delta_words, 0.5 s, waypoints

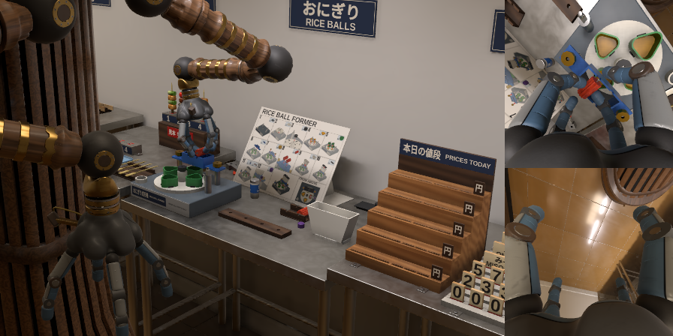R -261 642 1114, 0 100 0, 92 0 39, 195, tips 0 -110 179, 109 0 179, 0 109 179, -109 0 179. L -172 712 2262, 19 97 -18, -67 -1 -75, 75, tips 0 47 179, 19 0 176, 0 -48 179, -20 0 175. Base. Camera 883, 0 33 95, 100 -1 0

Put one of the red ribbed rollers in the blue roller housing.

R right 0 tipaway 0t500500500m500500500r500500500 L right 1 down 4 cw 1 open 1t500500500i494500496m500500500r506500497
